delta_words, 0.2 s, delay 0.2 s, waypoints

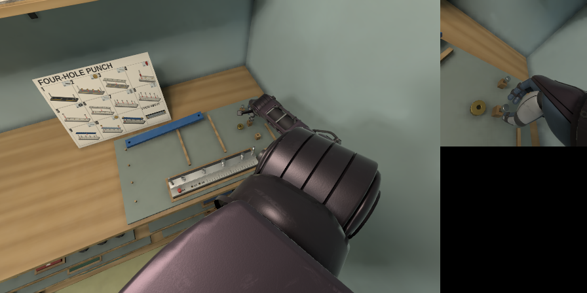R 134 680 542, 0 100 0, 0 0 100, 24, tips 12 21 105, 20 57 106, 5 58 106, -8 34 56, -18 33 49. Base. Head -48 60. Camera 761, 0 87 50, 100 0 0

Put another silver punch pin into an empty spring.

R down 18 away 1 ccw 1 close 17t501509499i500491499m500491499r500499500l501500500 B500500500 E501500
